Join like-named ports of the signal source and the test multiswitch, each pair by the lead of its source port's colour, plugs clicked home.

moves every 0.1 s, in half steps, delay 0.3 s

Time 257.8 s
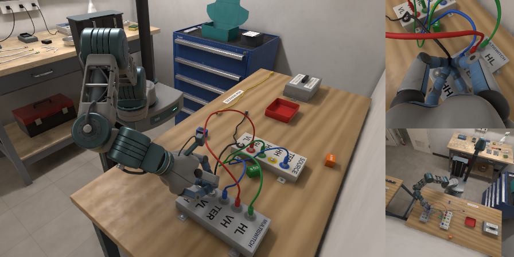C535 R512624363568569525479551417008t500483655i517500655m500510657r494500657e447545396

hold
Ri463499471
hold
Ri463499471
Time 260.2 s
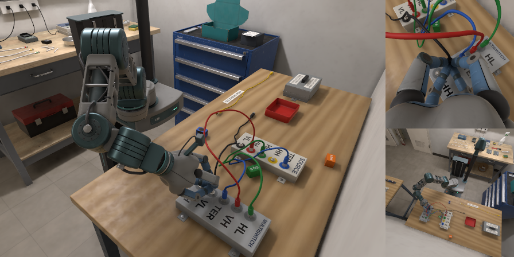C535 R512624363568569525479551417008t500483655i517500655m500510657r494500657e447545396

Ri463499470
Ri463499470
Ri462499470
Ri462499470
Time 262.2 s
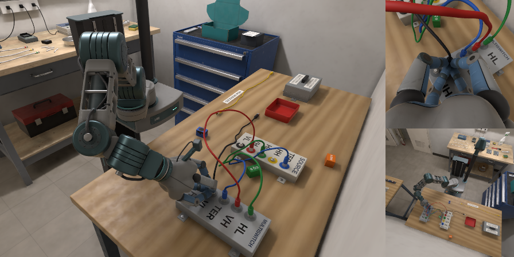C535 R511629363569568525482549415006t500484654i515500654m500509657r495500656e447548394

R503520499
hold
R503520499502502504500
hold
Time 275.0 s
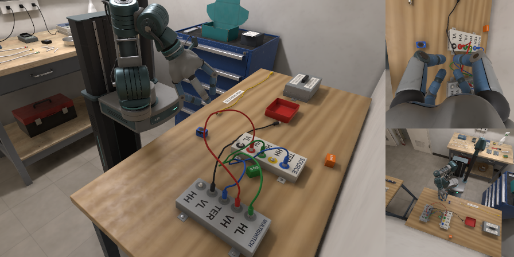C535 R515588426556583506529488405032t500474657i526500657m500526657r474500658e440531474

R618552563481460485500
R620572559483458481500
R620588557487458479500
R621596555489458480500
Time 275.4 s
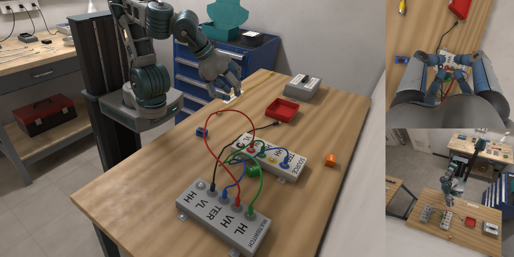C535 R539594440561578511551472419032t500474657i526500657m500526657r474500658e446530473

R618598551489460480500
R613596548489462480500
R591584538492470482500
R566566526494480487500
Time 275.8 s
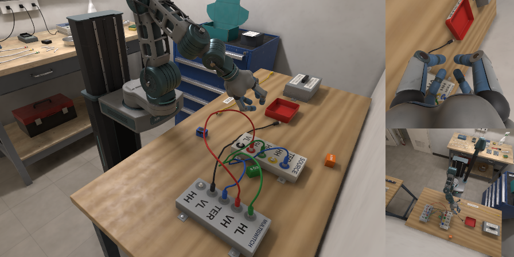C535 R565612452566571525568458440032t500474657i526500657m500526657r474500658e471524457

R538542515496488491500
R518522505
hold
hold
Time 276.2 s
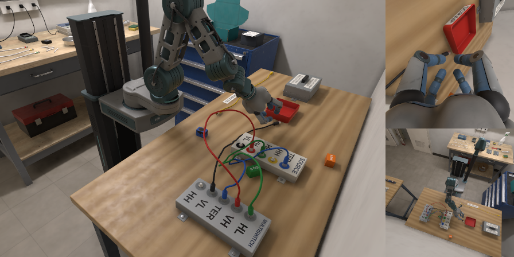C535 R579626459567566533573449455032t500474657i526500657m500526657r474500658e494528447

R500500500
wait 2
R517514507499500497500
R533526514498498495500
R542536519
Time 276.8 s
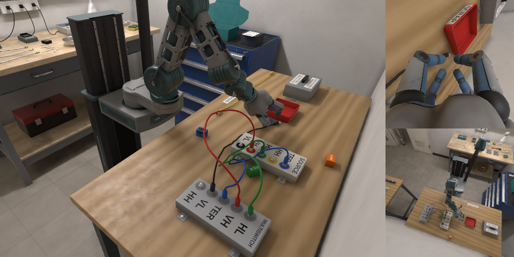C535 R580627459568566533572448455032t500474657i526500657m500526657r474500658e496528446

R538536519
R525528512
R515518506
R503508502
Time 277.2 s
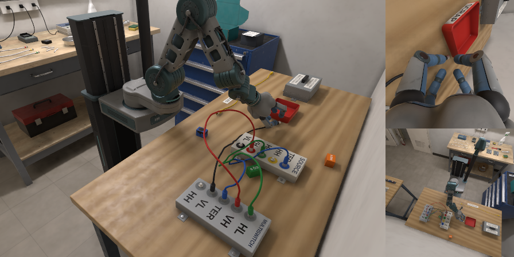C535 R587633462569564533572446456032t500474657i526500657m500526657r474500658e506533445

hold
hold
R500502500t500505500i496500500m500496500r505500500
R500506500
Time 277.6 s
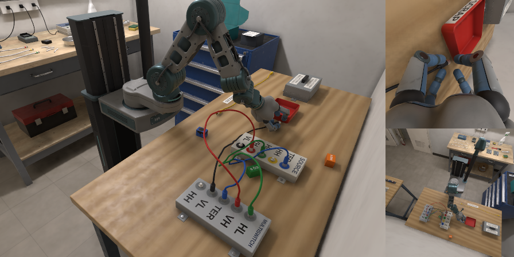C535 R589636463569564533571446456032t500474657i526500657m500526657r474500658e509534445

R500508500t500505500i496500500m500496500r505500500
R500506500t500505500i495500500m500495500r505500500
R500508500t500499500r499500500
Ri495500500m500495500r499500500
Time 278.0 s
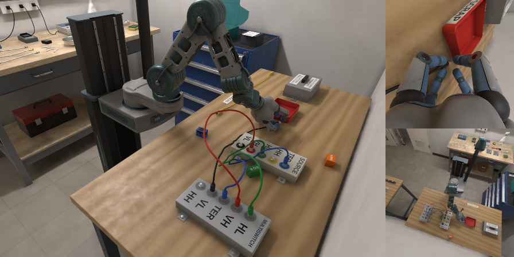C535 R589637463569564533571446456024t500479657i522500657m500522657r479500658e510535445

R500510500i495500500m500495500
Ri495500500m500495500
Ri495500500m500495500
Ri495500500m500495500
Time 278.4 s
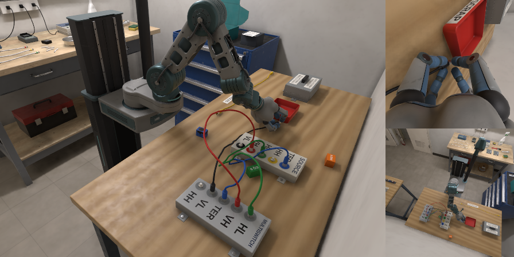C535 R589637463570564533571445456018t500480657i517500657m500517657r480500657e510535445

Ri495500500m500495500
Ri495500500m500495500
Ri494500500m500494500
Rt500505498i489500494m500489494r509500496
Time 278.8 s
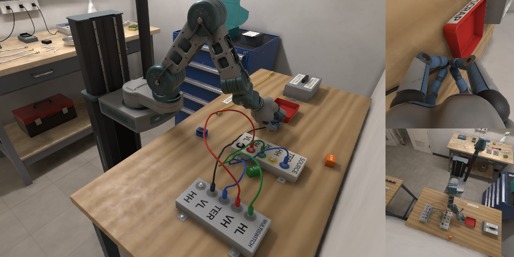C535 R589637463570564533571445456013t500480657i512500658m500512658r480500657e510535445

Rt500520489i468500476m500468476r531500481
R500508500t500532478i454500453m500454453r546500461
Rt500534474i451500446m500451446r549500454
R500502500i452500447m500452447
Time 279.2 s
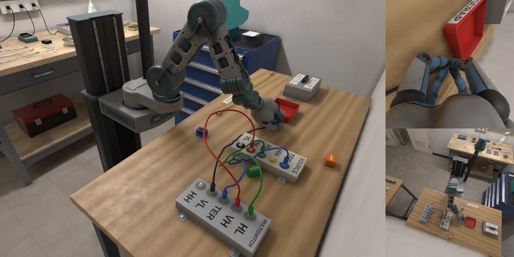C535 R589637463569564533571446456008t500481656i509500658m500509658r482500656e510535445

R500496500499500502500
R497478498495500504500t500532476i453500448
R493452496492500509500t500530478i454500451m500454451r546500458
R487432490484498516500t500526483i459500461m500459461r541500467
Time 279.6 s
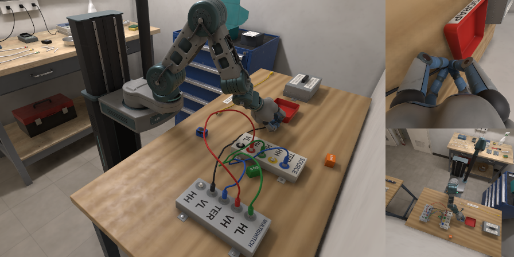C535 R589637463569565533572446456005t500483654i508500657m500508657r483500655e510535445

R481420485472496525500t500521487i464500469m500464469r535500474
R473416478458494534500t500519489i467500473m500467473r532500478
R463416472445492540500t500523486i462500467m500462467r537500472
R457426466440488544500t500527483i458500461m500458461r541500467
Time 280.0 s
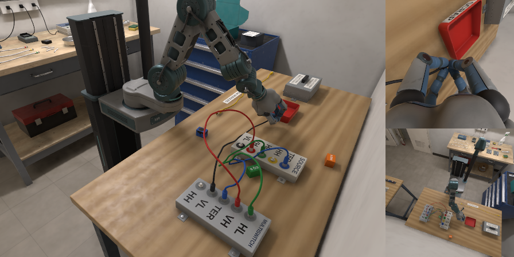C535 R586625461561575526578449463006t500483655i508500657m500508657r483500656e497527455

R455442465439484546500t500530479i455500454m500455454r545500461
R456462468440480544500t500532476i452500448m500452448r548500455
R457484471444476546500
R458498474447472548500
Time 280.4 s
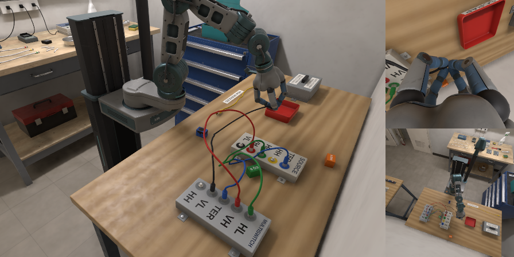C535 R577611453535594495593465489006t500483655i508500657m500508657r483500656e488524467

R458504474451468550500r547500455
R456506473453464551500
R455508470456464549500
R451518465463466545500
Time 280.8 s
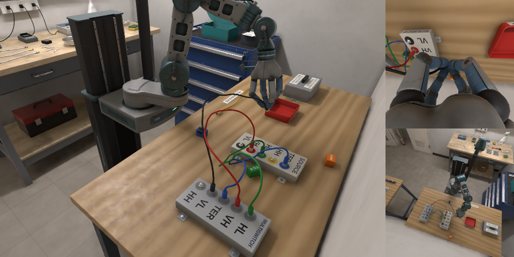C535 R568609446509593465599497516005t500483654i508500657m500508657r483500655e497525475

R447532460469468542500
R442550453476474535500
R439564449483480525500
R445558443491488516500
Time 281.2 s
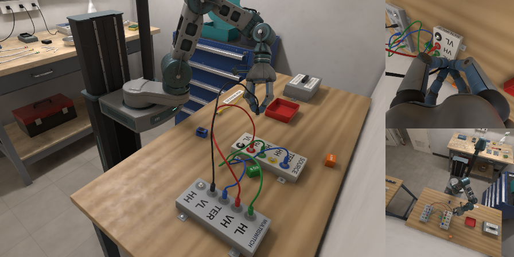C535 R557612438493581442587534536005t500483654i508500657m500508657r483500655e505527481

R458538440
R474518448
R487506467
R496500486t500530478i454500451m500454451r545500458
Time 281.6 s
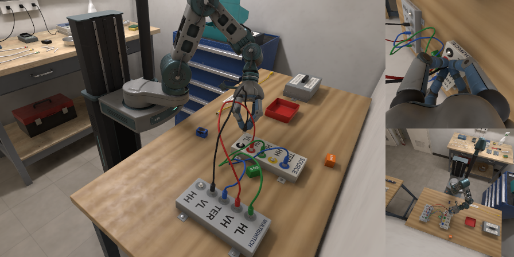C535 R546623427489575434578547540005t500483654i508500657m500508657r483500655e507528477

Rt500526483i459500461m500459461r541500467
Rt500521487i464500469m500464469r535500474
Rt500516491i470500477m500471477r528500481
Rt500514493i474500481m500474481r524500485
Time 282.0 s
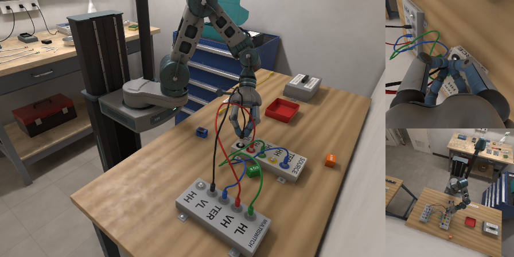C535 R545624422489575435578547540005t500483654i508500657m500508657r483500656e506528474

hold
hold
hold
R500504500501502498500
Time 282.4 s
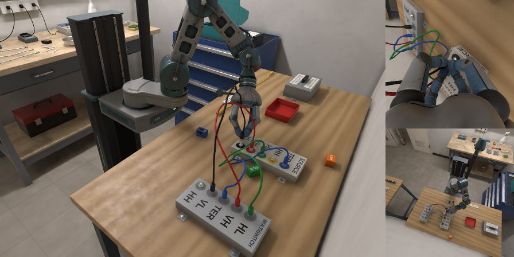C535 R545624422489575435578547540007t500482655i509500657m500508657r483500656e506528474

R501516498502504497500
R501524498502504497500
R501526498
R500522500
R499520502t500517491i471500478m500471478r527500483
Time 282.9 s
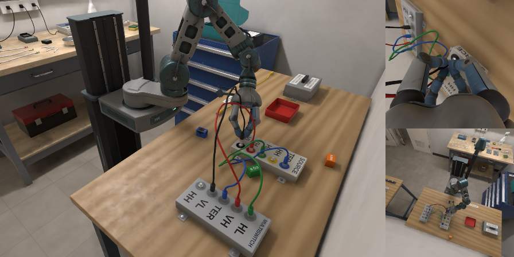C535 R545626422489575435580546539007t500482655i509500657m500508657r483500656e507529474

R500518500t500521489i466500473m500466473r533500478
R501516498t500524485i462500467m500462467r537500472
R501514498t500527482i458500460m500458460r541500466
R500516500t500530479i455500454m500455454r545500461
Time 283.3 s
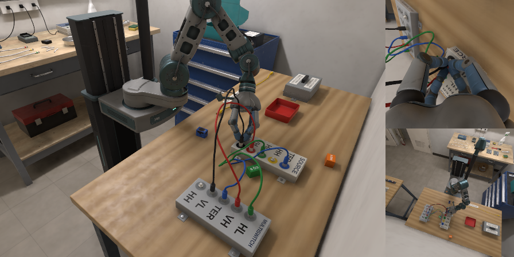C535 R545629422489575435581545538007t500482655i508500657m500508657r483500656e510529475

Rt500532476i452500448m500452448r547500455
R500518500
Rt500531477r545500457
Rm500453448
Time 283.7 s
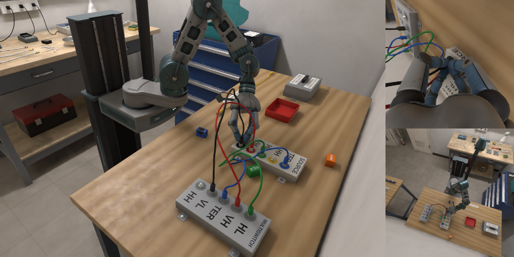C535 R545630422489575434581545538005t500484654i508500656m500508656r484500655e510530475

hold
hold
R501508498t500528481i456500455m500456455r542500463
R501500498t500514492i476500479m500476479r525500483
R500498500t500497501i506500497m500506497r500500499
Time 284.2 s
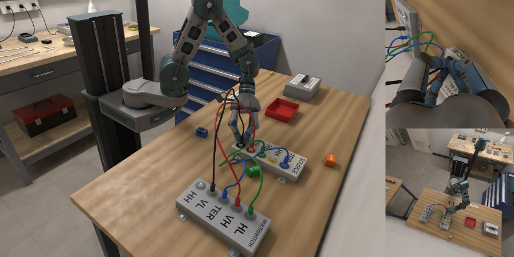C535 R545630422489574434581546538004t500484654i508500656m500508656r485500654e511530475

R501496503t500490504i517500501m500518501r489500503
R502494517t500489504r488500503
R505486532t500490504i512500503m500512503r488500504
R508460551504502498500t500497501r494500502
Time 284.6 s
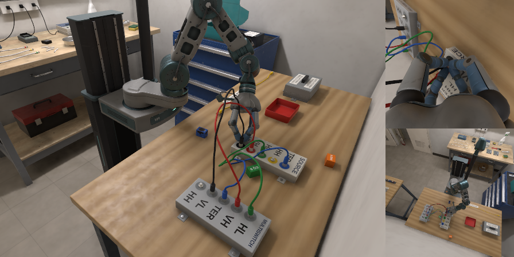C535 R545630423489576435580545539014t500481655i514500655m500514655r483500655e509530475

R507436561510506494500t500501500r499500501
R501426572521512491500t500502499r502500499
R498432577528518491500
R495456578522530490500
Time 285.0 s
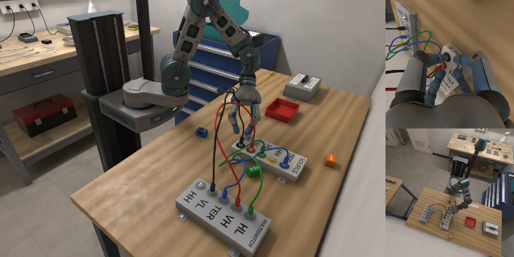C535 R546622432489578438582542539033t500473658i525500657m500525657r472500658e503527478

R492482574510544487500
R491496573495554485500
R491500573486560485500
R491500573481560485500
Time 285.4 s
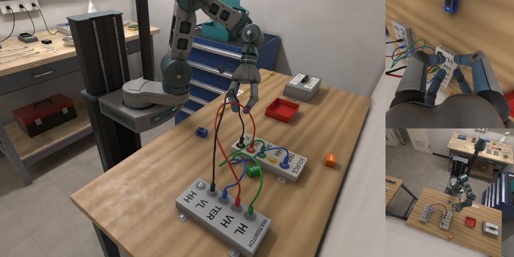C535 R545613448486587452592530526032t500474657i525500658m500525657r474500657e496525481

R489500572478560483500
R489500572476558482500
R489500572474558481500
R490504570474558481500
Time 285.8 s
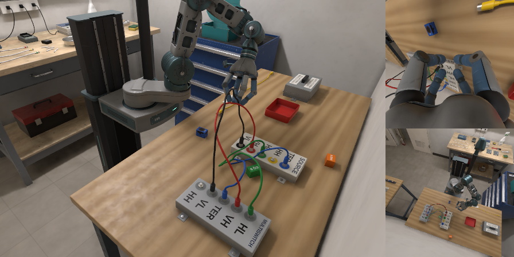C535 R543612463475583450597518482032t500474657i525500658m500525657r474500657e503527492

R490508570471558479500
R490524570463564472500
R490540570454568467500
R491550560449568464500
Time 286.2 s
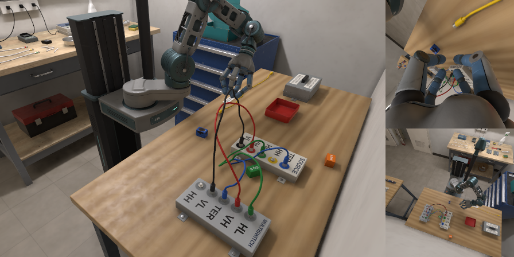C535 R540613478465577447581497442032t500474657i525500658m500525657r474500657e511531506

R494550547452562463500
R497538526465542473500
R499522511481522485500
R500510504
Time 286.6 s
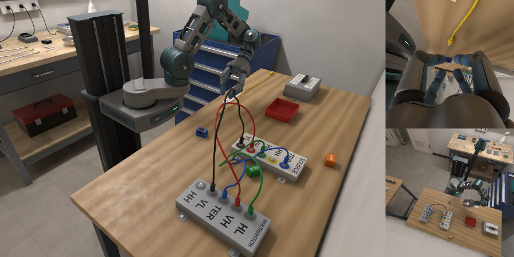C535 R538622491456567440541456420032t500474657i525500658m500525657r474500657e520540521

hold
hold
hold
hold
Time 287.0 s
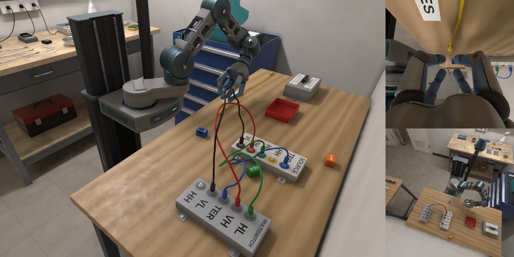C535 R538625493454565439530447421032t500474657i525500658m500525657r474500657e522543524

R490522481498502499500
R480544463497504498500
R474548457
R476540466
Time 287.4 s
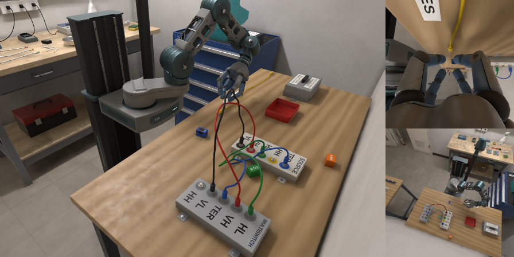C535 R537626492454565439530447421032t500474657i525500658m500525657r474500657e522542523

R482528478
R491518488
R498508496
R498502499
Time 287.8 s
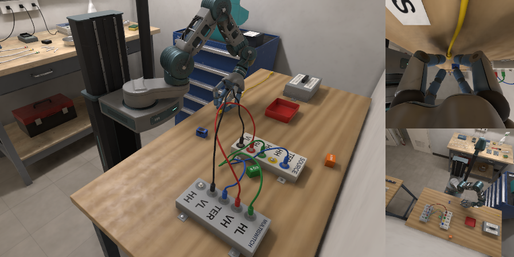C535 R532635484454564439529446421032t500474657i525500658m500525657r474500657e522541518

hold
hold
Ri501500500
R500502500t500504500i495500500m500495500r504500500
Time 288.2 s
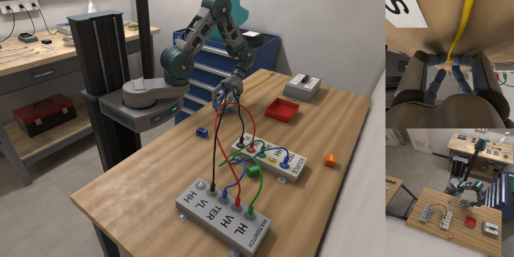C535 R532636484454565439529446421032t500475657i525500657m500525657r474500657e522540518

R500504500
R501506498t500504500i495500500m500495500r504500500
R501506498t500504500i495500500m500495500r505500500
R500508500t500499500i501500500m500495500
R500508500i501500500m500495500r505500500
R501510498m500495500r505500500
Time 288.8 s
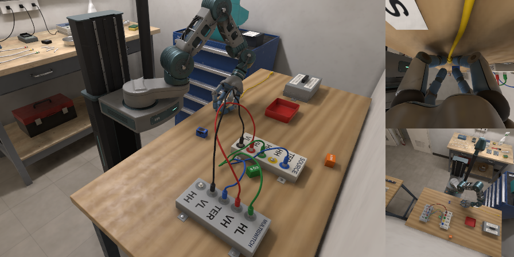C535 R532637484454565439529446421022t500479657i521500657m500521658r478500657e523541518

Rm500495500r505500500
Rm500495500r505500500
Rm500495500r505500500
Rm500494500r505500500
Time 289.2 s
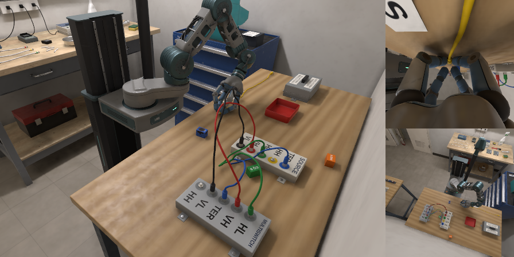C535 R532637484454564439528446421016t500480656i520500657m500515658r484500657e523541518

Rm500494500r505500500
Rm500495499r506500499
Rt500504498i491500496m500487492r512500493
Rt500518490i470500481m500466474r533500475
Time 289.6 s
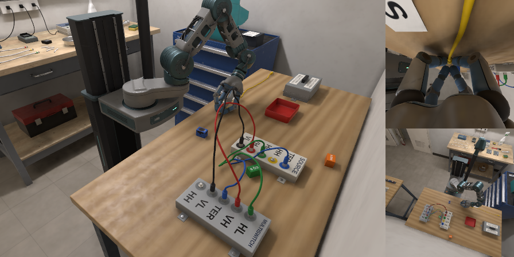C535 R532637484454565439528446421011t500480656i520500657m500510659r488500658e523541518

Rt500530479i454500462m500452452r547500453
Rt500533476i452500455m500450445r550500446
Rr549500447
R501498498
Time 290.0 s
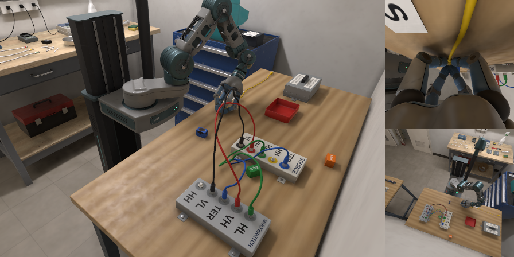C535 R532638484454565439528446421006t500482655i517500655m500507657r491500657e523541518

R499488497503500499500
R499462490505500496500
R494436478508500493500t500528480i458500461m500453450r547500451
R487424454512500486500t500524484i463500469m500458459r543500460
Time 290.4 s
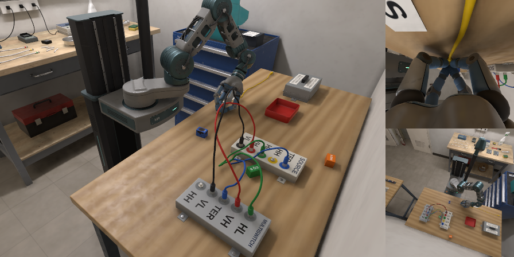C535 R532637484454565440528446421003t500484653i514500654m500506657r491500657e522540518

R481428425516502479500
R473436393521502471500t500527482i459500464m500454453r546500454
R465446375524502465500t500530478i456500458m500452446r549500447
R457458370524504465500
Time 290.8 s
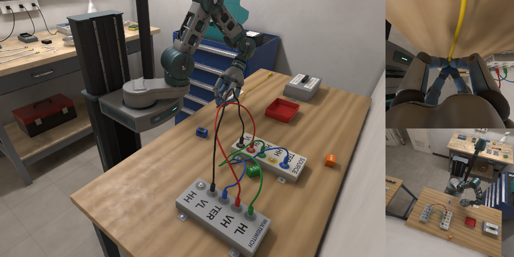C535 R530623475461575446523451416004t500484653i514500654m500506657r491500657e507529504

R453470372524504465500t500526482i460500465m500455454r545500455
R450478377523504467500t500522486i466500473m500460463r540500464
R443482382523506467500i465500472r541500463
R437486384525508468500t500519489i470500478m500464469r537500470
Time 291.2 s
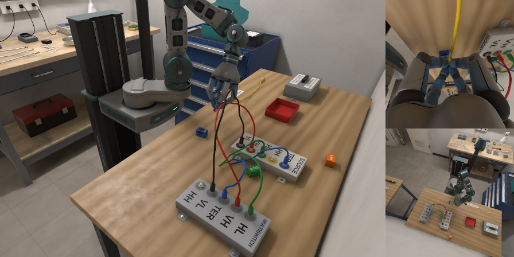C535 R522614449481591462510464407003t500484653i514500654m500506657r491500657e475524482

R435490383525508468500t500516492i474500483m500468475r532500476
R436494381526508466500t500514493i477500485m500470478r530500478
R435498380529508466500t500518490i472500480m500465472r535500472
R431502378532510463500t500521487i467500475m500461465r540500466
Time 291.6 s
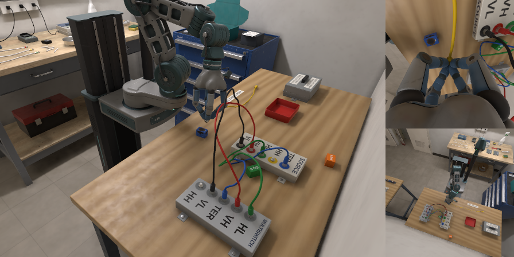C535 R511612425501598480499480402004t500483654i514500654m500507657r490500657e454530478

R428506376536514461500t500525484i463500469m500457459r543500460
R432510376537516459500t500528480i459500463m500454452r547500453
R443514378539516460500t500530477i456500457m500452445r549500446
R471524380537514463500m500452446r549500447
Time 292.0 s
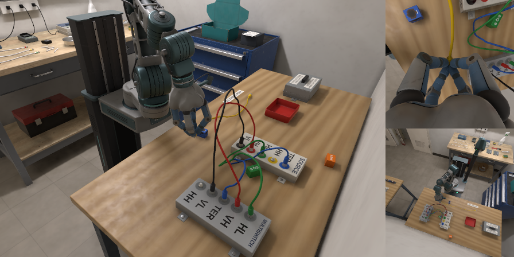C535 R498612400525597501489504401004t500484654i514500654m500506657r491500657e456525461

R498534382535512467500
R522546388530510471500
R534554400527508476500
R547548451518506485500
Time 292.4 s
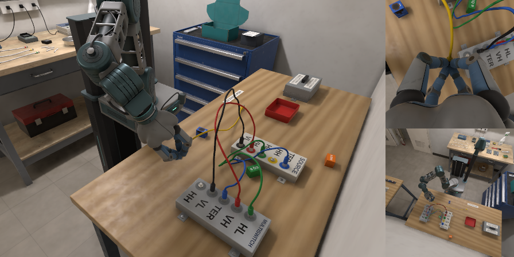C535 R491615376550584521484533407003t500484654i514500654m500506657r491500657e448529419

R558536508
R554516535
R534508526500500500500
R514504508t500530478i457500459m500453448r548500448
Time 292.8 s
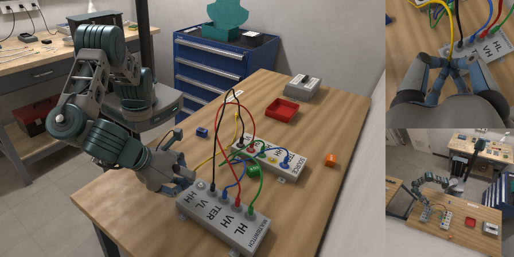C535 R499624365560575530485546413003t500484654i514500654m500506657r491500657e447543398

Rt500525483i462500468m500457458r544500458
Rt500521487i467500475m500462466r539500466
hold
hold
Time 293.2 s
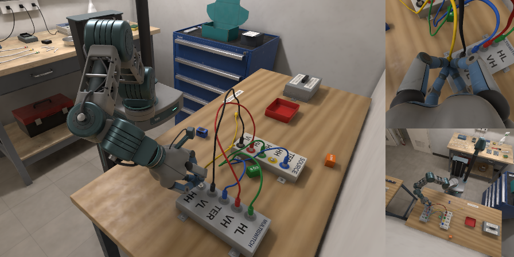C535 R503624368560575530485546413003t500484654i514500654m500506657r491500657e450541400

hold
hold
hold
hold
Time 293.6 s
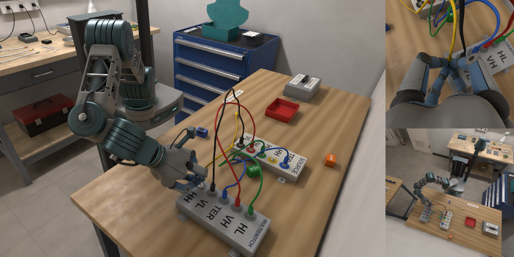C535 R504625368560575530485546413003t500484654i514500654m500506657r490500657e450541400

hold
hold
hold
hold
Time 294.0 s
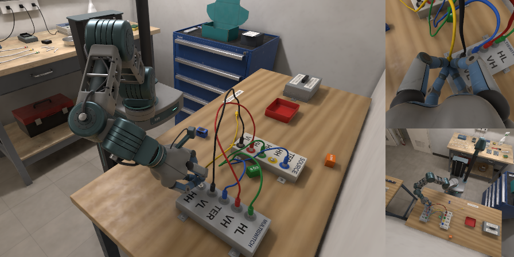C535 R504625368560575530485546413003t500484654i514500654m500506657r490500657e450541400

hold
hold
hold
hold
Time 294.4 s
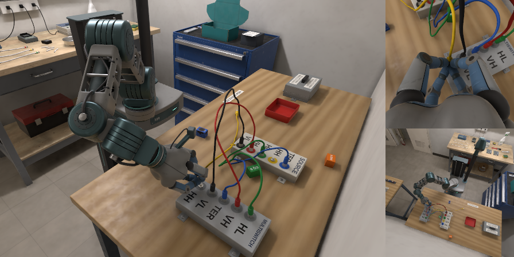C535 R504625368560575530485546413003t500484654i514500654m500506657r490500657e450541400

hold
hold
hold
hold
